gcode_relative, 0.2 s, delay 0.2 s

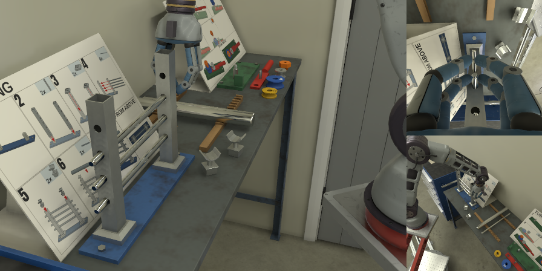R 570 -418 180, 14 16 -98, -77 64 0, 3, tips 19 -10 146, 18 9 146, -18 13 147, -18 -12 147. Base. Camera 819 445 539, -30 -83 -47, -94 34 0

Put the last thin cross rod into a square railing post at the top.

G91 G1 X-3.5 Y-4.1 Z2.9 A0.0 B0.0 C0.5 S17.4
